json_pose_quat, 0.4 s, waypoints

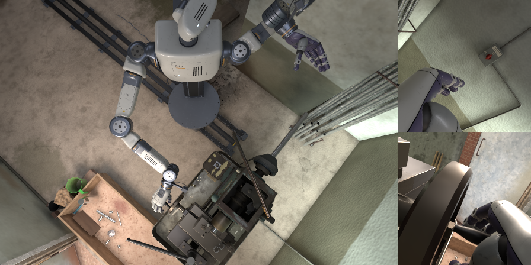R 777 -148 133, 47 4 -88, 70 -63 34, 40, tips 15 19 124, 21 75 125, 4 75 125, -12 75 122, -28 77 110. L 258 429 660, 99 7 -14, 10 -98 18, 96, tips 15 12 123, 21 -106 124, 4 -106 125, -13 -107 122, -28 -104 102. Camera 616 36 1408, -18 0 -98, 2 100 0
{"right": {"position": [0.777, -0.148, 0.133], "rotation": [0.085, 0.873, 0.425, 0.226], "gripper": 0.040, "thumb": [0.015, 0.019, 0.124], "index": [0.021, 0.075, 0.125], "middle": [0.004, 0.075, 0.125], "ring": [-0.012, 0.075, 0.122], "little": [-0.028, 0.077, 0.110]}, "left": {"position": [0.258, 0.429, 0.660], "rotation": [0.036, 0.749, 0.097, 0.654], "gripper": 0.096, "thumb": [0.015, 0.012, 0.123], "index": [0.021, -0.106, 0.124], "middle": [0.004, -0.106, 0.125], "ring": [-0.013, -0.107, 0.122], "little": [-0.028, -0.104, 0.102]}}

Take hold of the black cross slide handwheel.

{"right": {"gripper": 0.017, "thumb": [0.016, 0.026, 0.124], "index": [0.022, 0.056, 0.121], "middle": [0.005, 0.057, 0.120], "ring": [-0.013, 0.056, 0.117], "little": [-0.027, 0.057, 0.108]}, "left": {"position": [0.258, 0.430, 0.660]}}
